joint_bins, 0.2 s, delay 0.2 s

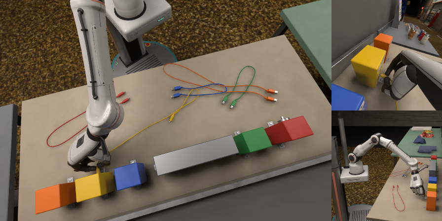R joints 34 47 77 -68 47 113, 656 -532 850, 36 -15 -92, -38 -92 0, 0, tips 23 52 154, 26 78 157, 9 64 89, -14 61 79, -31 60 72. Torso joints 479. Base. Camera 824 -293 1510, -29 16 -94, 59 81 -4

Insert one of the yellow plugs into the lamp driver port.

128 129 126 128 130 128 0 128 128 128 128 128 128 128 128 128 128 128 128 128 128 128 128 128 128 128
